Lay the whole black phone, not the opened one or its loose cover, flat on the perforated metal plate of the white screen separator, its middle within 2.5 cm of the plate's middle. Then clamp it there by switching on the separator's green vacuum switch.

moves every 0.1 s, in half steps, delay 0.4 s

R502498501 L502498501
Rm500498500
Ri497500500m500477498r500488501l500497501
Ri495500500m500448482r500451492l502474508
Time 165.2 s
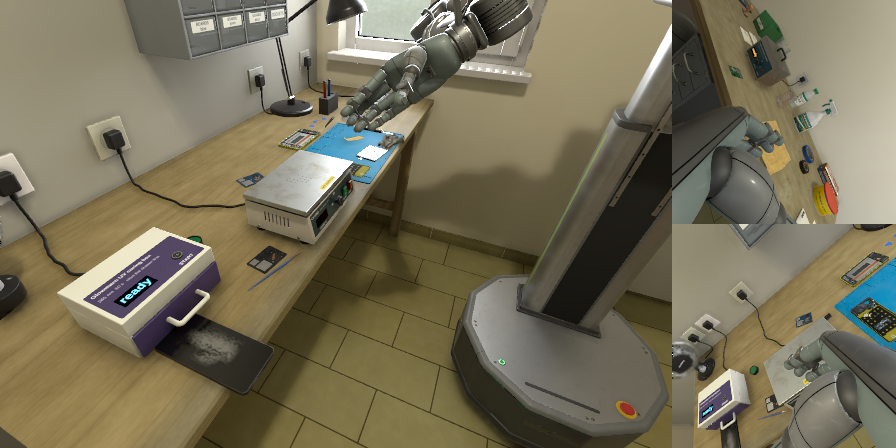C537 R517546392442545432447543573114t518487647i525624648m505625649r485625645l467623622e565530488 L695559238413503450451473583114t518513647i525376648m505376649r485375645l467377622e765565362

Ri494500499m502435454r502430465l507437495
Rm503452449r503439437l509427462
Rm502479463r503471444l505453445
Ri499504499m501495485r501494468l502486454
Rm500498492l500500483
Ri499500500m500500494r500500497l501500494
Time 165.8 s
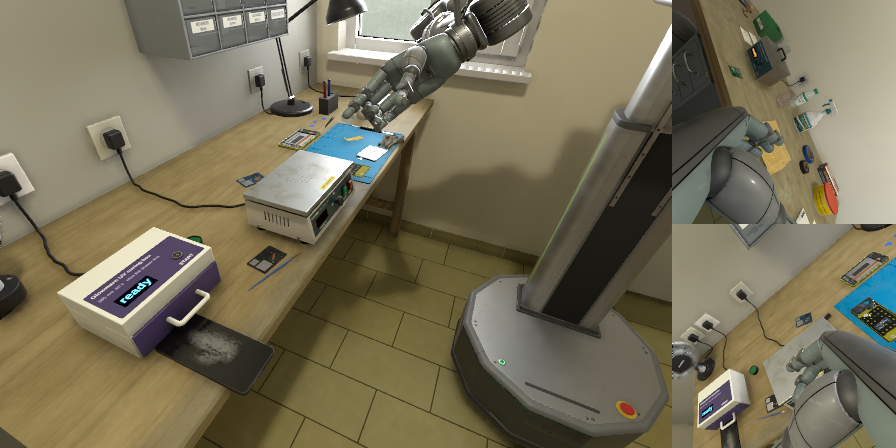C537 R517546392442545432447543573087t518487647i520621649m506562619r486563625l471577627e565530488 L695559238413503450451473583114t518513647i525376648m505376649r485375645l467377622e765565362

R501500498503498503500t500503501i500494501l501500497
R497506490510494508500t500507501i500490501
R493514478520486514500t500510501i500490500
R487522465533478521500t500511500i500490499
R481532453545470527500t500511500i500490500
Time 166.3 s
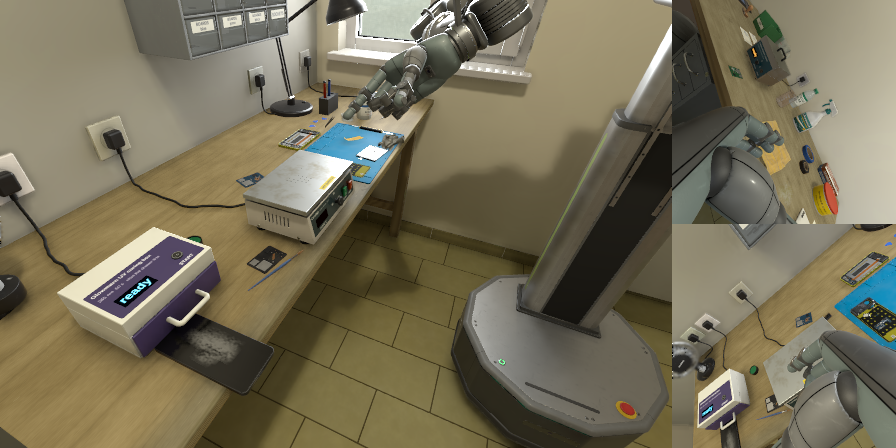C537 R517546392442545432447543573082t518487647i518622648m507552589r488548579l474546573e565530488 L695559238413503450451473583114t518513647i525376648m505376649r485375645l467377622e765565362

R479538441553464534500t500511500i500490500
R478544432560460539500t500511500i500489500
R479546429566458541500t500511500i500489500
R480546427568458542500t500511500i500489500
R480546427568458542500t500510500i500489500
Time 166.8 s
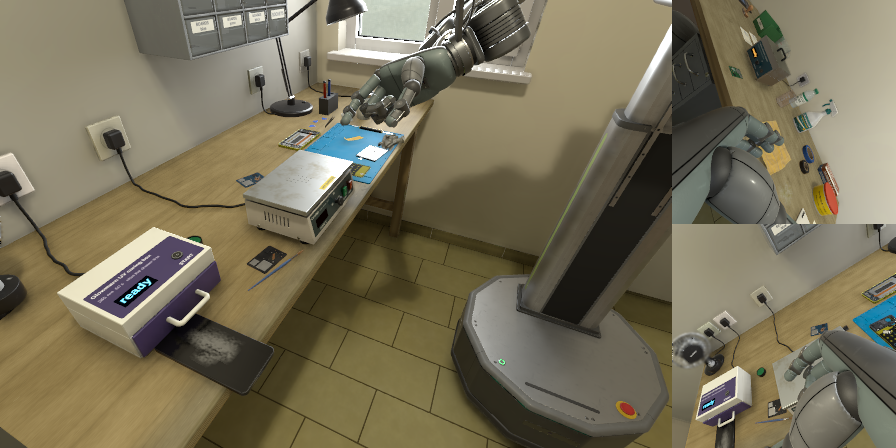C537 R515551387445551434435523572059t518502648i518605649m507552589r488548578l475546571e571538483 L695559238414503450451473583114t518513647i525376648m505376649r485375645l467377622e765565362

R482546427568458542500t500510500i500490500
R482546427568458542500t500510500i500495500
R484546426568458542500t500504500i500499500
R486546427569456540500t501509498i501489498m500500498r500500499l500501499
R488546428569456538500t500500499i500499500m501500500r500500501l500501500
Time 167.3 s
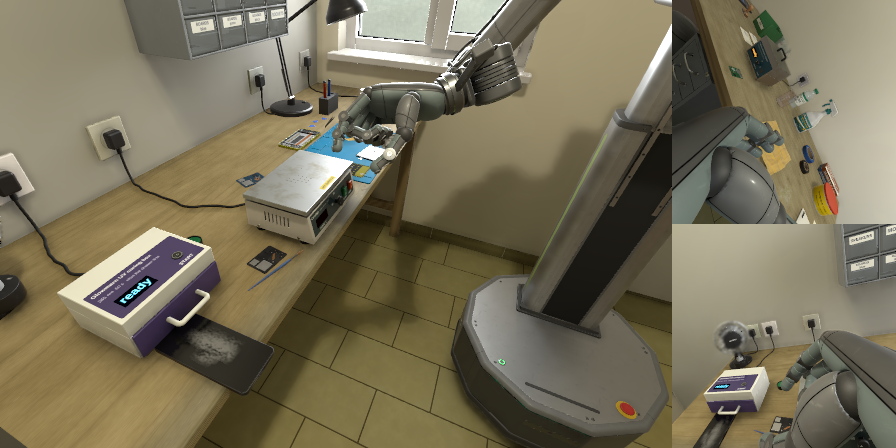C537 R511559375447563443418481554036t518517648i518590649m507552589r488548578l475546571e583552471 L695559238414503450451473583114t518513647i525376648m505376649r485375645l467377622e765565362

R487546429567456537500t499502500i499499500m500500501r500500501
R487548429567458537500t500509499i500493499m500500499r500500499l500500499
R487548429568458535500t501522495i502479494m500500496r500500496l501500497
R489548432570458536500t500499500i500502500m500500501r501500500l501499500
R489548432571458534500i499510502m500500502r500500501
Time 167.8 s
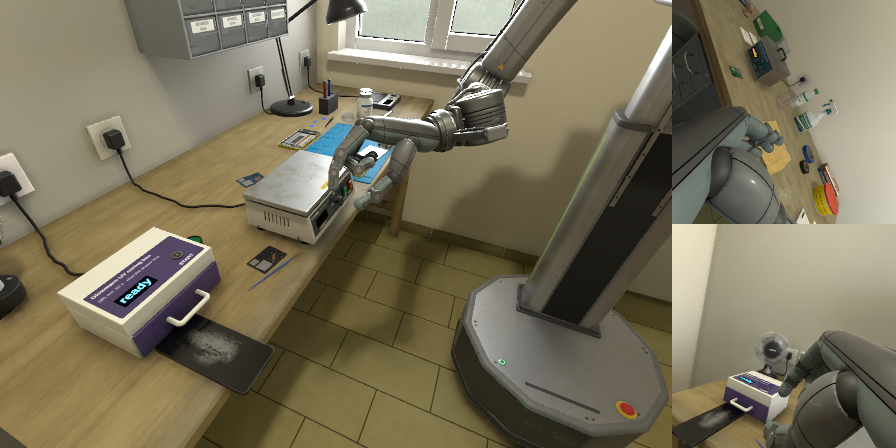C537 R507569360443572460420441508021t518528647i519581649m508552588r488548578l474547571e589558460 L695559238414503450451473583114t518513647i525376648m505376649r485375645l467377622e765565362

R490548435571458534500t499487503l500500502
R490548435569458534500
R489550436569460532500
R488550438569460532500
R488552440571462532500
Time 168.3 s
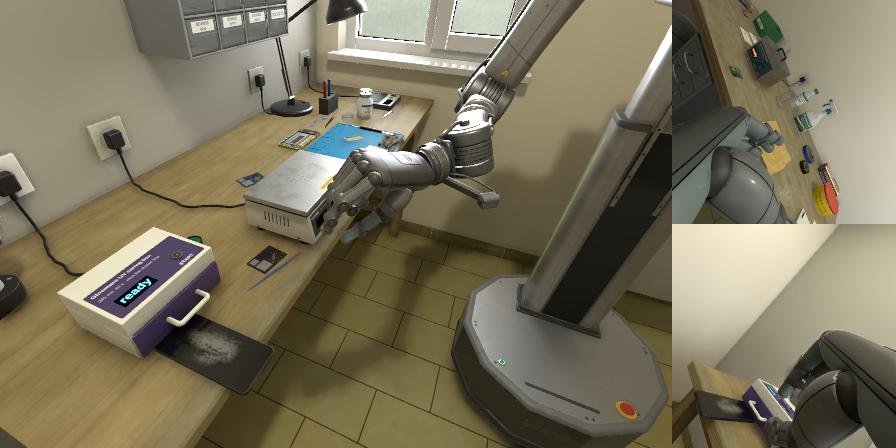C537 R504579347434572478440432458018t518531647i518580649m508552588r488548578l475546571e589561451 L695559238414503450451473583114t518513647i525376648m505376649r485375645l467377622e765565362

R489550443571462532500
R488550445572464530500
R489550449572464530500
R488548451572466530500
R487548453572466530500
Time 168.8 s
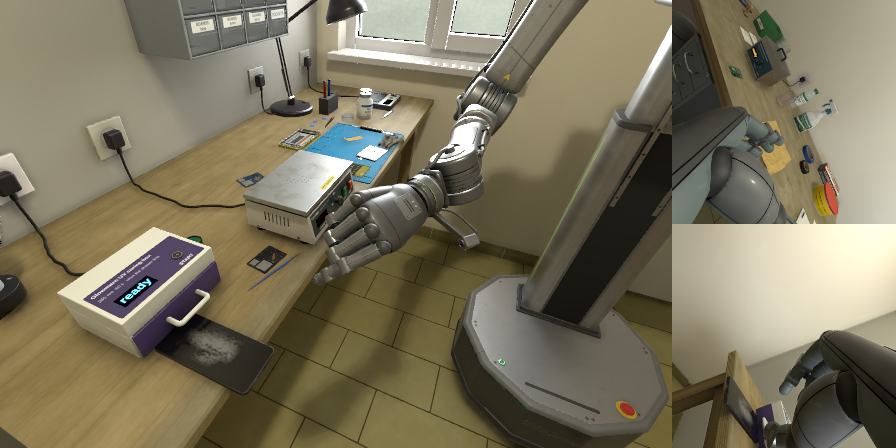C537 R501589336423564492469452418021t518528648i518583649m508552588r488548578l475547571e585561441 L695559238414503450451473583114t518513647i525376648m505376649r485375645l467377622e765565362

R487546455573466529500
R485544458575466527500
R486542463575466527500
R486542467577468528500
R486540469578468526500
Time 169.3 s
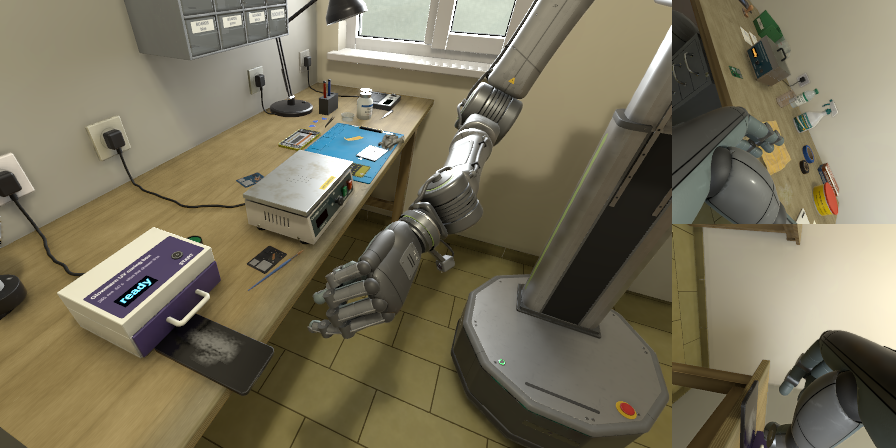C537 R498598326412548500496493400021t518529648i518583649m508552588r488548578l475547571e583561429 L695559238414503450451473583114t518513647i525376648m505376649r485375645l467377622e765565362

R485536471580468527500
R484532475580468525500
R484532479581468523500
R485528482581470523500
R485526484581470523500
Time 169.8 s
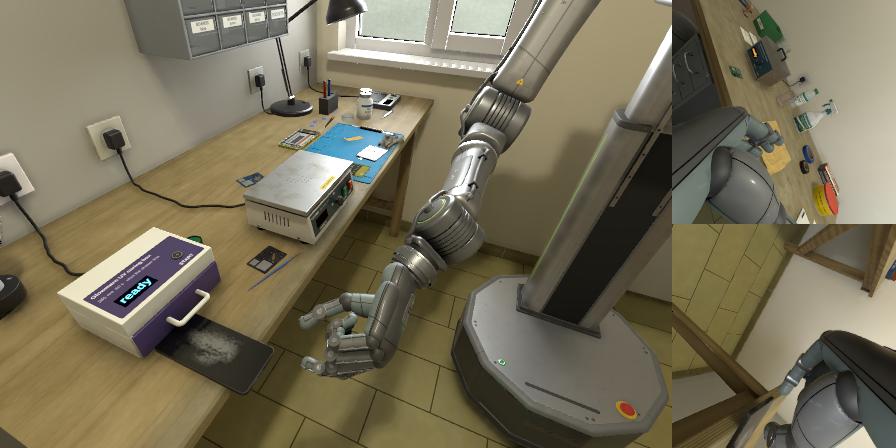C537 R494606319405530501513543411021t518529648i518583649m508552588r488548578l475547571e580559415 L695559238414503450451473583114t518513647i525376648m505376649r485375645l467377622e765565362

R486524486581470523500
R485520488578472520500
R486518493572474518500
R488514493563478514500
R491510497551482512500
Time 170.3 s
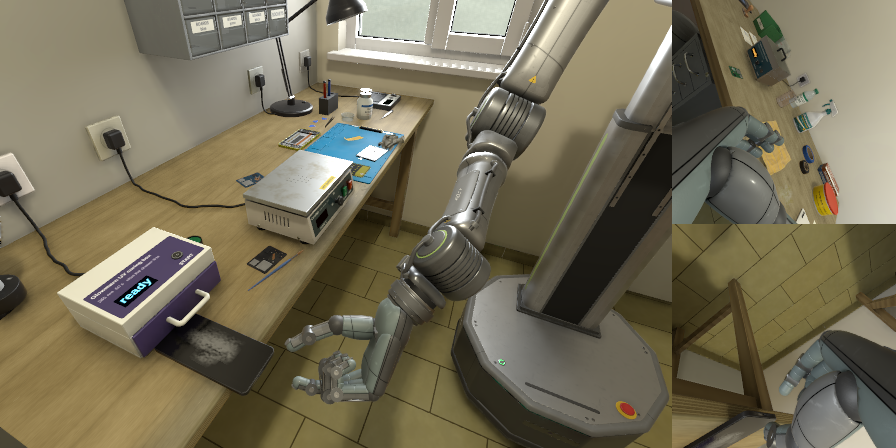C537 R491611315402517494517581444021t518529648i518583649m508552588r488548578l475547571e578556400 L695559238414503450451473583114t518513647i525376648m505376649r485375645l467377622e765565362

R492506497539486510500
R496502501527490508500
R497500501516494504500
hold
hold
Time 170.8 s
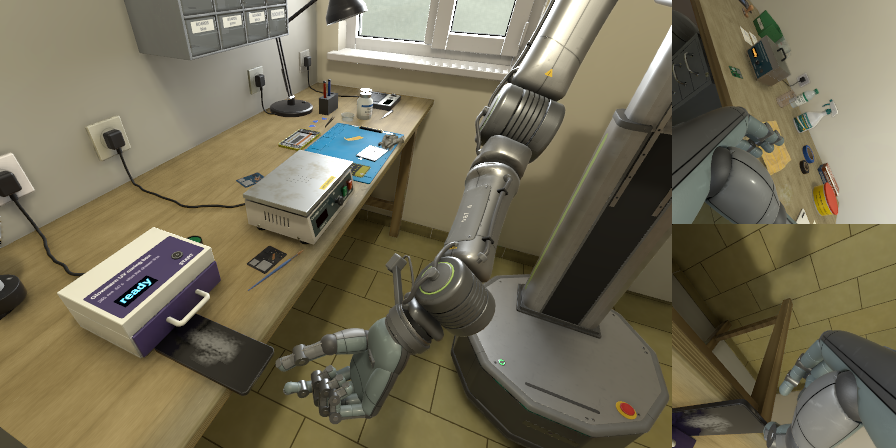C537 R488615313402509483511599492021t518529648i518583649m508552588r488548578l475547571e577550387 L695559238414503450451473583114t518513647i525376648m505376649r485375645l467377622e766565363

hold
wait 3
R501494503
hold
hold
hold
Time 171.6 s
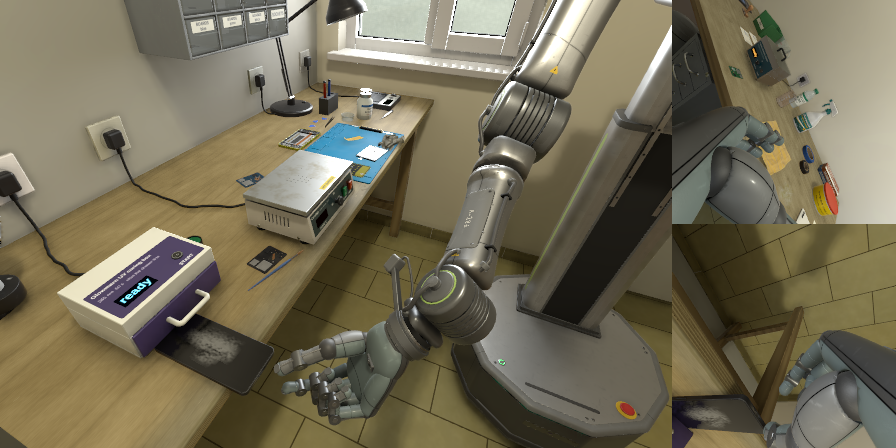C537 R487615312402509480509600502021t518529648i518583649m508552588r488548578l475547571e577549384 L696559238414503450451473583114t518513647i525376648m505376649r485375645l467377622e766565363

R499498502
R490496505t500503500i499497500
R478496509t500505500i499495500
R464494510i500495500
R457496512t500504500i500494500
R455494511t500503500i501495500
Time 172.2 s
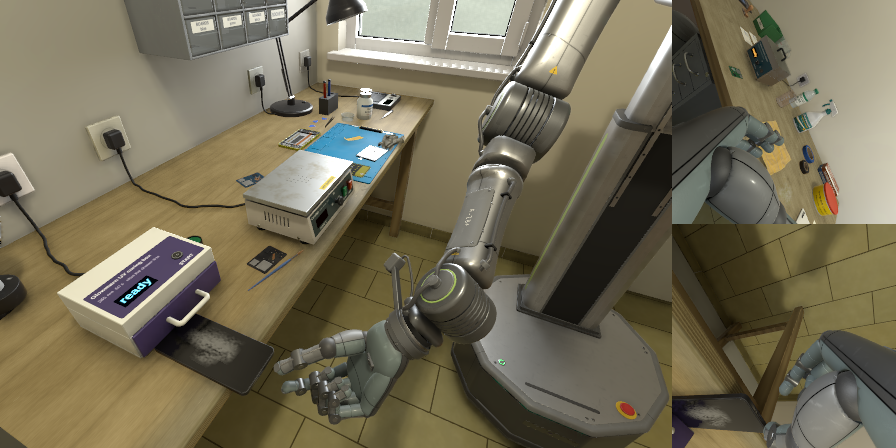C537 R487615312402509480509600502021t518529648i518583649m508552588r488548578l475547571e577549384 L696559238413503450451473583114t518513647i525376648m505376649r485375645l467377622e766565363

R458496510t500503500i500495500
R462496510t500503500i501494500
R469496508t500503500i500495500
R479496505t500504500i501494500
Rt500504500i501494500
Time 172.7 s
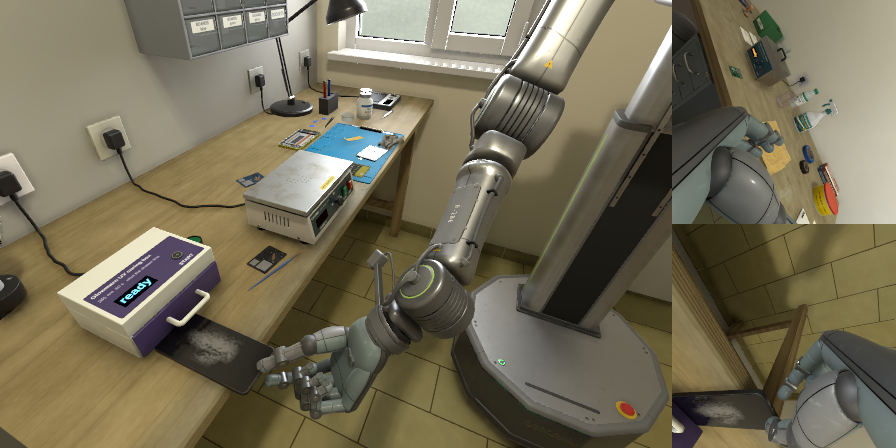C537 R480614314402509480509600502011t518535648i518575649m508552588r488548578l475547571e573546383 L695559238414503450451473583114t518513647i525376648m505376649r485375645l467377622e766565362

Rt500504500i501494500
Rt500504500i501494500
Rt500501500i500495500
Rt501513496i502486494m500500498r500500499l500500499
Rt503528488i505472485m500500496r500500496l501500497
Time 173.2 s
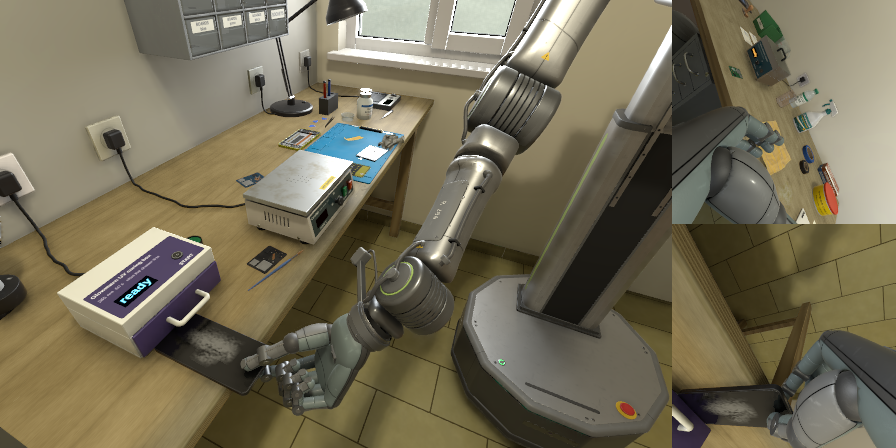C537 R475614315402509480509600502002t518540648i519567650m508552588r488548578l475547571e569543381 L695559238414503450451473583114t518513647i525376648m505376649r485375645l467377622e766565363

R501496503499500502500t505539481i508463477
Rm500500496r500500496l501501497
R503496503m500500496r500500497l501501497
R506486502i508463478m500500496r500500497
R511476498m500500496r500501497l500500497
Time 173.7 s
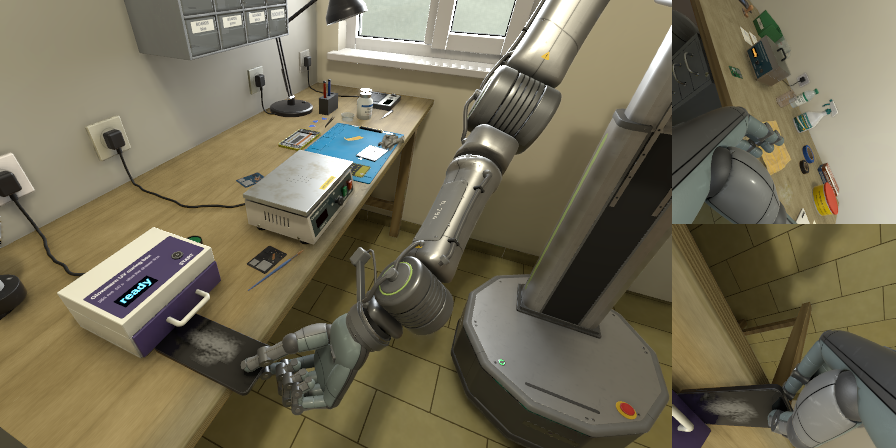C537 R475614315402509480509600502000t518543647i520563649m508552585r488548576l475547569e569543381 L695559238414503450451473583114t518513647i525376648m505376649r485375645l467377622e766565363

R531470490499500502500i508462478m500500496r500501497l500500497
R552470481499500504500
R573462482499500508500m500500497r500501497l500501497
R577450494498500510500
R566436522498500510500m500501498r500501498
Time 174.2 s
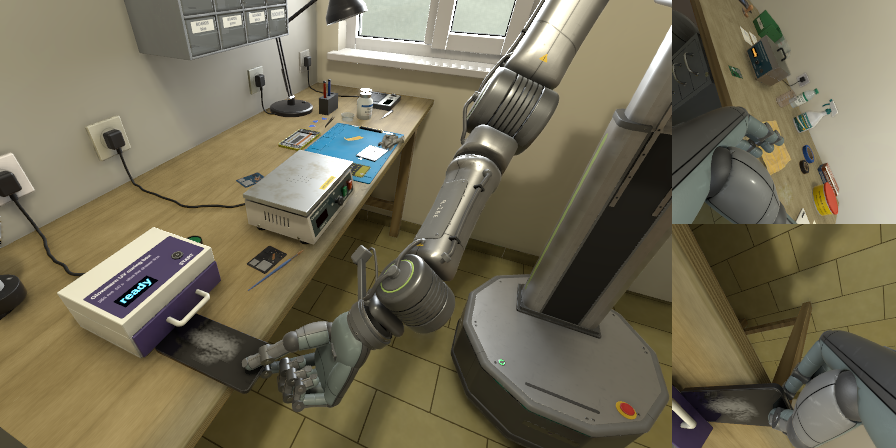C537 R475613315402508480508600502000t518544647i520563649m508552580r488548572l475548565e569544382 L695559238413503450451473583114t518513647i525376648m505376649r485375645l467377622e766565363

R546422549m500501498r499501498l500501499
R531412573499500508500
R522402587499500508500
R520398597498500510500t503536482r500502499
R523398606498502510500
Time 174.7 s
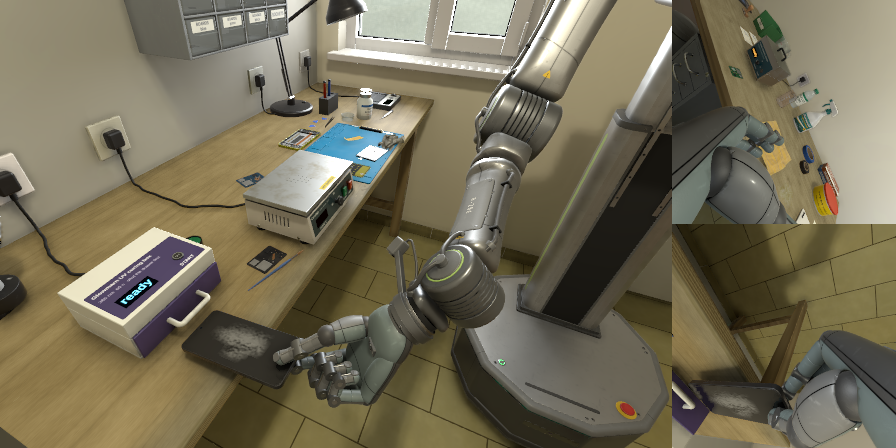C537 R487606313402505480505600501000t519544647i520563649m508552576r489549568l474549561e577551389 L696559238414503450451473583114t518513647i525376648m505376649r485375645l467377622e766565363

R524408615
R524424626499502508500
R525446635
R525466643
R525482647
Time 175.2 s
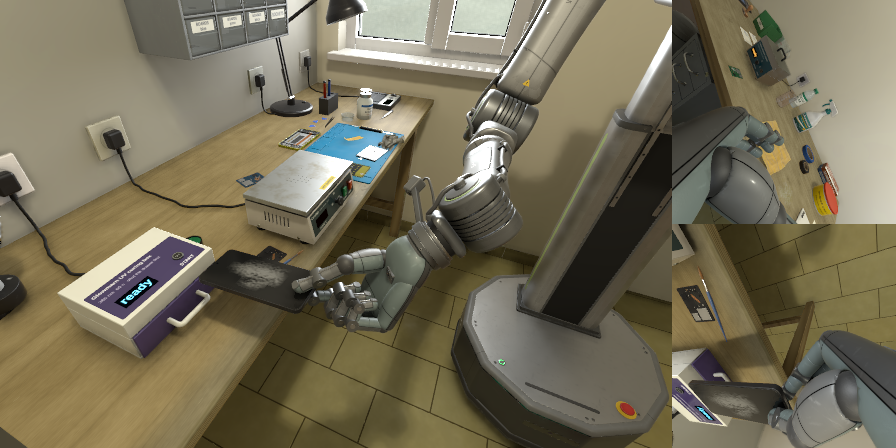C537 R493587330402501479502600500000t519544647i520563649m508553575r488551566l474550561e581559410 L695559238413503450451473583114t518513647i525376648m505376649r485375645l467377622e766565362

R525492647
R527496648
R527498648
R527500648502500501500
R527500648
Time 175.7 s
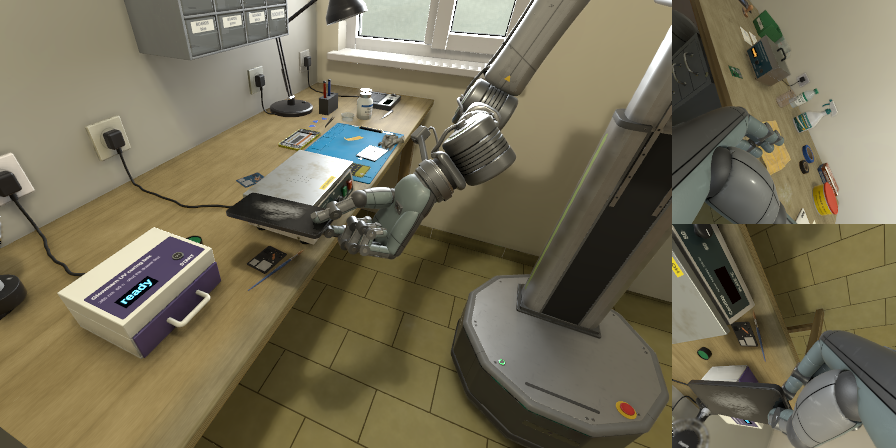C537 R498579356402499479500600499000t519544647i520563649m508553575r488551566l474550561e583561435 L695559238413503450451473583114t518513647i525376648m505376649r485375645l467377622e766565362

R527500642
R526498633
R523498613500502500500
R518498590
R512498560 L502500501
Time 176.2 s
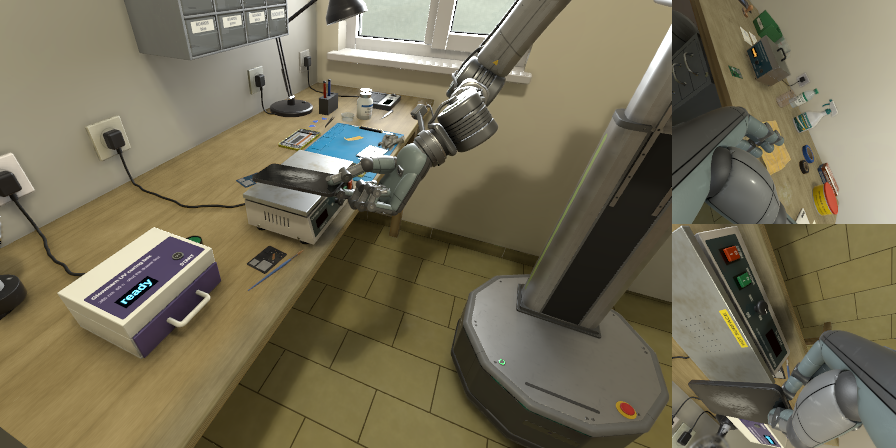C537 R503579384402500479500600500000t519544647i520563649m508553575r488551566l474550561e586556464 L695559238413503450451473583114t518513647i525376648m505376649r485375645l467377622e765565362

hold
hold
hold
hold
hold
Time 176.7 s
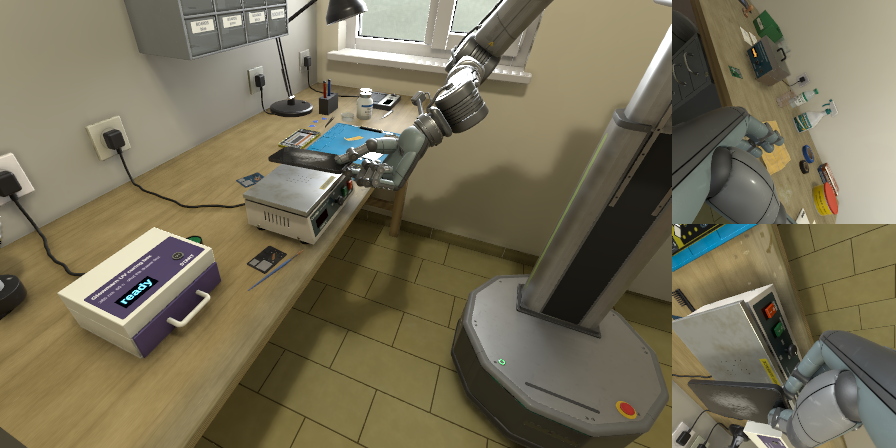C537 R506579402402500480500600500000t519544647i520563649m508553575r488551566l474550561e589547485 L695559238413503450451473583114t518513647i525376648m505376649r485375645l467377622e765565362

hold
R503498503
hold
hold
Rt502536483
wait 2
R501508503501498498500
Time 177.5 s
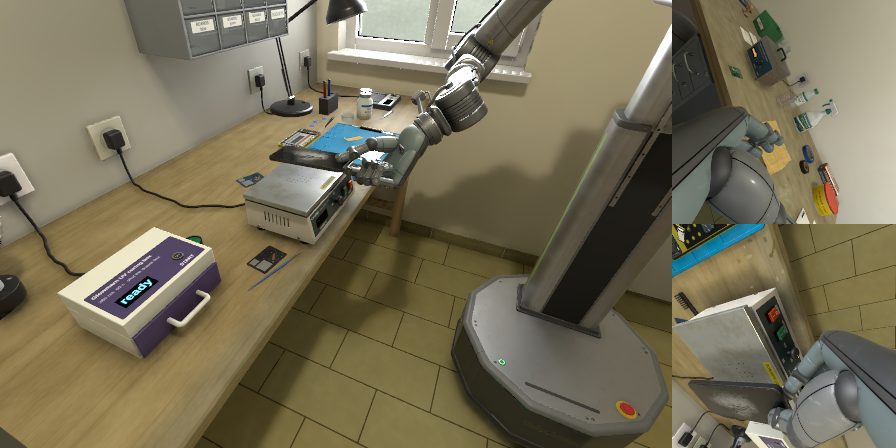C537 R506579403402500480500600500000t519544647i520563649m508553575r488551566l474550561e589546487 L695559238414503450451473583114t518513647i525376648m505376649r485375645l467377622e765565362

R499520502501498496500
R497534503502498494500
R497540503503498492500
R497542503503498491500
R497538503503498491500
R499530502503500491500
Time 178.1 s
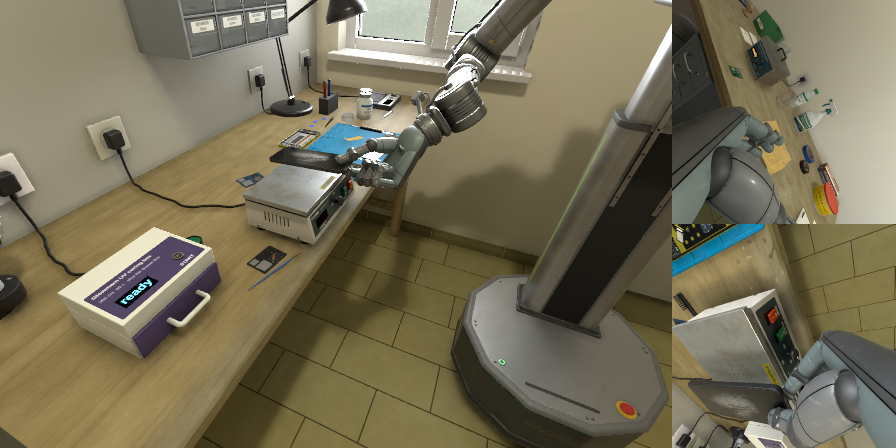C537 R506580404402501480501600500000t519544647i520563649m508553575r488551566l474550561e589546487 L695559238414503450451473583114t518513647i525376648m505376649r485375645l467377622e765565362

R499522502501500492500
hold
hold
R502500501501500498500
hold
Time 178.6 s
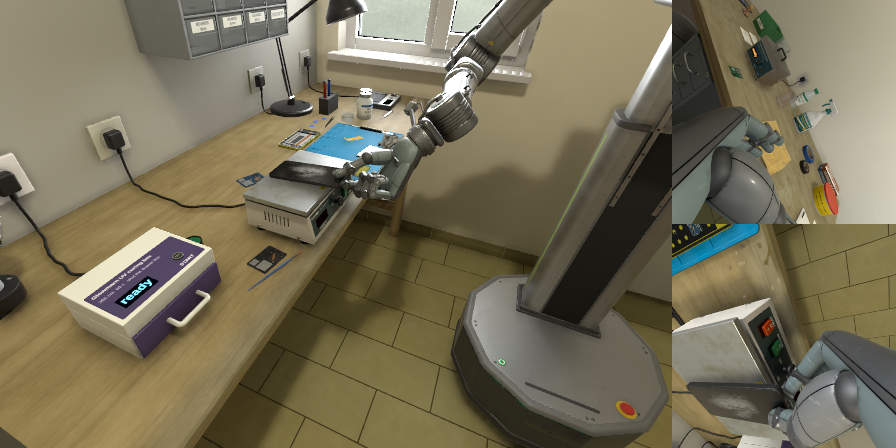C537 R505589404403507479507600502000t518544647i520563649m508553575r488551566l474550561e589546486 L695559238414503450451473583114t518513647i525376648m505376649r485375645l467377622e765565362

hold
hold
Rt502528489i506470485
Rt501510497i502489496
Rt500499500i500501500
hold
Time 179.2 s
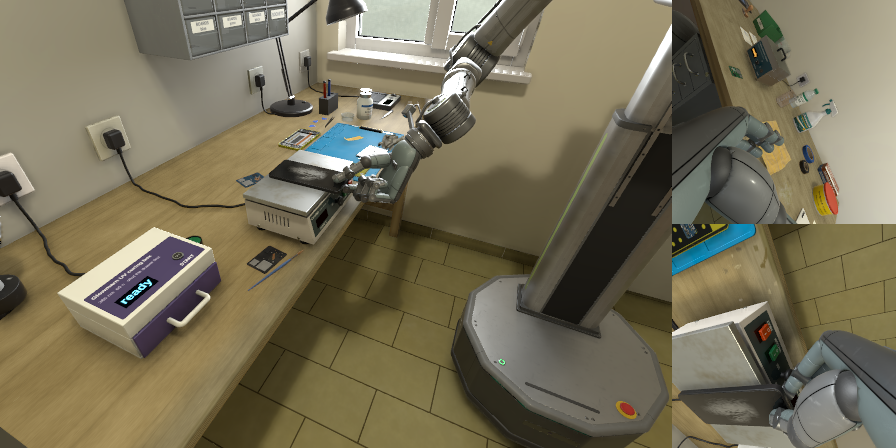C537 R505590404403510479510600502000t518544647i520563649m508553575r488551566l474550561e588546485 L695559238414503450451473583114t518513647i525376648m505376649r485375645l467377622e765565362

R502498501t500499500
Ri500499499
Rt500497500i500501499
Rt500494500i499507499m500499503r500498503l501498502
Ri499508499m500500505r500499504l500499504
Rt500498500i499507500m500497507r500498508l501497504
Rt500501501i499502501m500499508r500498507l501499506
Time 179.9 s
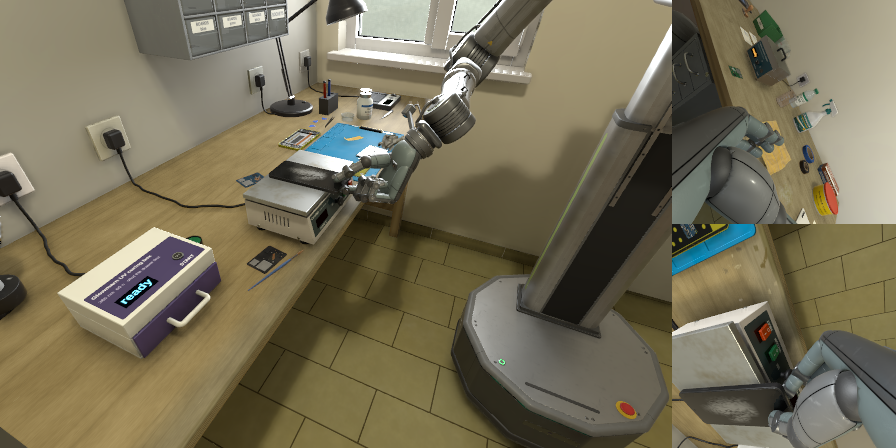C537 R505591404403510479510600502000t518542647i519566650m508553575r488551566l474550561e588546485 L695559238414503450451473583114t518513647i525376648m505376649r485375645l467377622e765565362

Ri500500501m500501505r500500505l501499503
R504498499m500501505r500500502l500500502
R515498495r500500502l500500502
R529498489m499500503
R540498485r500500502
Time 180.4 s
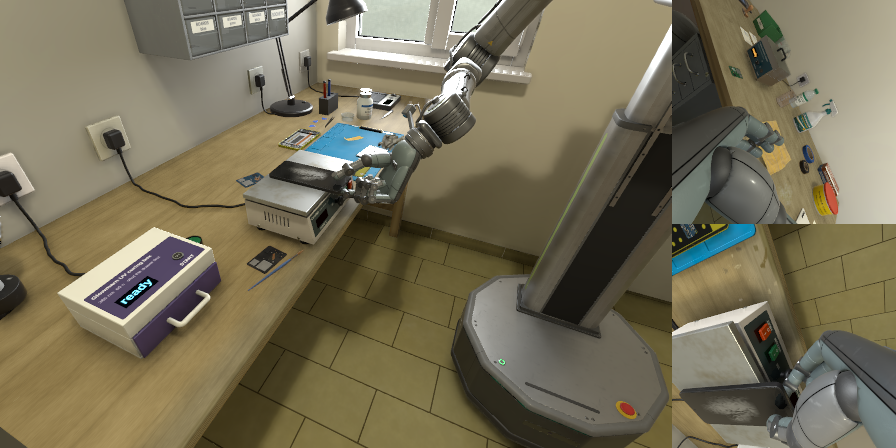C537 R505590404403510479510600502008t517537648i518574649m508551582r488549574l474547566e588547485 L695559238414503450451473583114t518513647i525376648m505376649r485375645l467377622e765565362

R542498483r500499502l500500502
R532498488m500500501
hold
Rl501500501
hold
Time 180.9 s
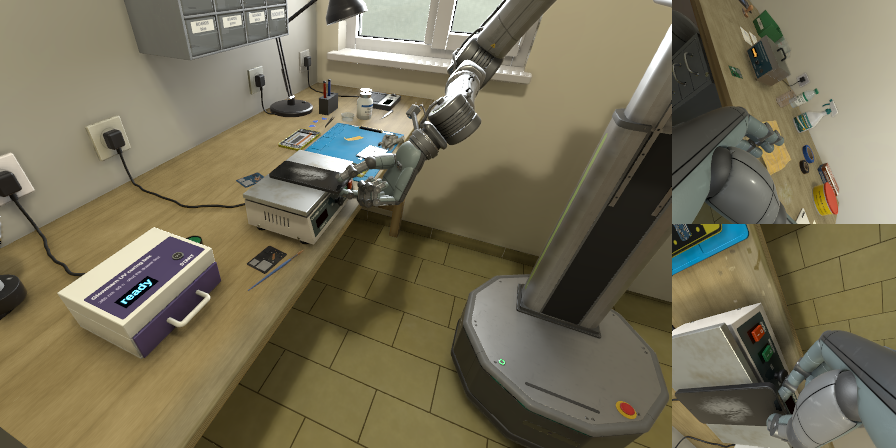C537 R508591403403510479510600502007t518538648i519573649m507552587r488549577l474547569e592548484 L695559238414503450451473583114t518513647i525376648m505376649r485375645l467377622e765565362

hold
R502494507499500496500t500499500i499501500
R503490516502500490500t500496500i499504500
R502484529502500482500t500492500i499508500
R503482539504500476500t501490500i500511500
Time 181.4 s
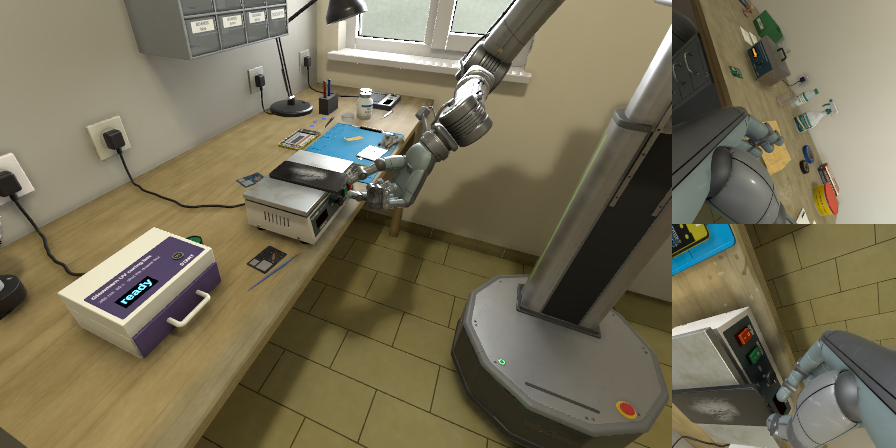C537 R512591401403510479510600502007t518538648i519573649m507552588r488548579l475547571e596551482 L695559238414503450451473583114t518513647i525376648m505376649r485375645l467377622e765565362

R503478546506500472500t501489500i500512500
R502480548507502470500t500488500i500512500
R492482544505502474500t500488500i500511500
R484490539504502478500t500489500i500510500
R476498532
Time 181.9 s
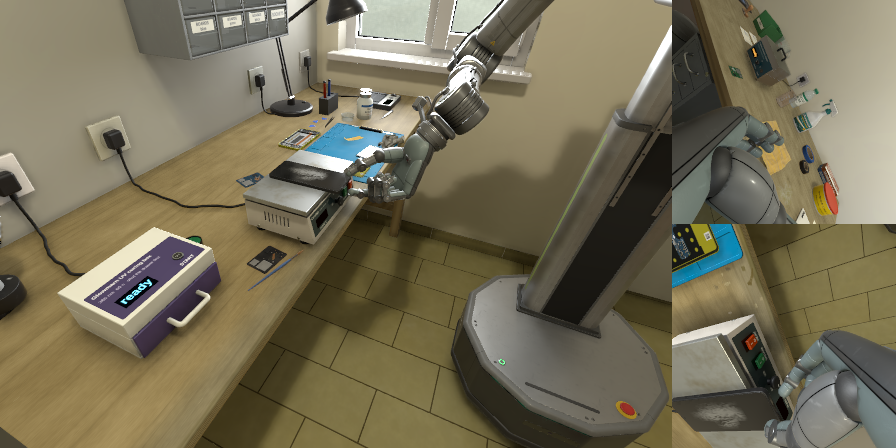C537 R512589405404519479519598504020t518530648i518582649m507552589r488548579l475547571e591547486 L695559238413503450451473583114t518513647i525376648m505376649r485375645l467377622e765565362

R471504526
R474506520
R477508517
R479508518
R476512519502500501500
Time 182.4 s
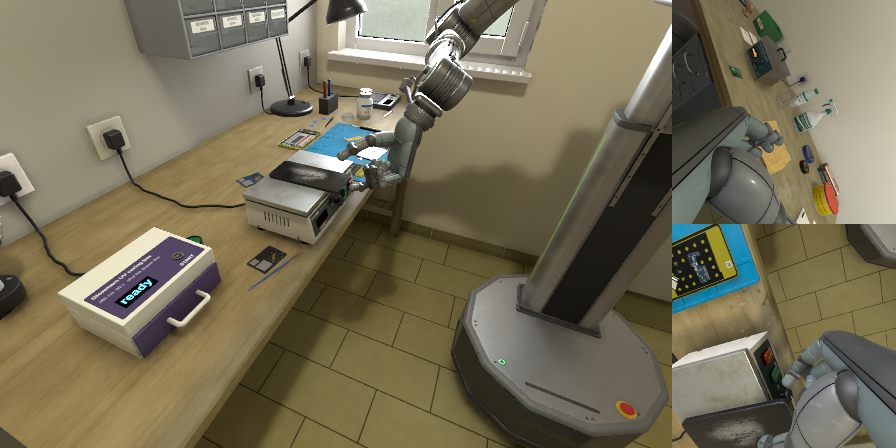C537 R511588412408533481532594506042t518515648i518597649m507552588r488548579l475547571e576534494 L695559238413503450451473583114t518513647i525376648m505376649r485375645l467377622e765565362

R477510517
R481508512
R494504504i504500501
R512496496 L499496504
R538488484i505500501
